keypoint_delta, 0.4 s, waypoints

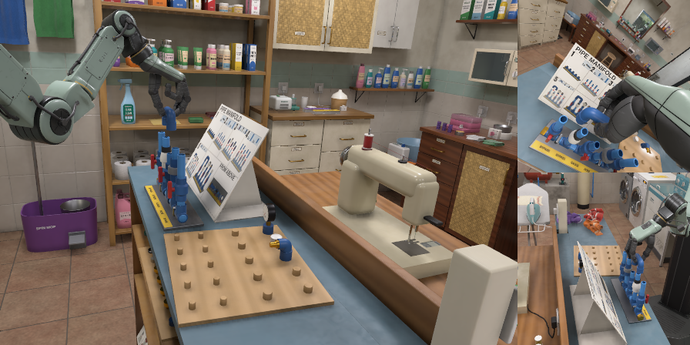R -251 218 1180, 4 100 2, 91 -5 40, 19, tips 20 35 148, 31 73 150, 9 74 150, -13 51 67. Camera 500, 2 32 95, 100 -6 0

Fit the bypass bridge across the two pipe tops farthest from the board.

R476513528513498507486500496t502517495i498491497m499491497r500500500
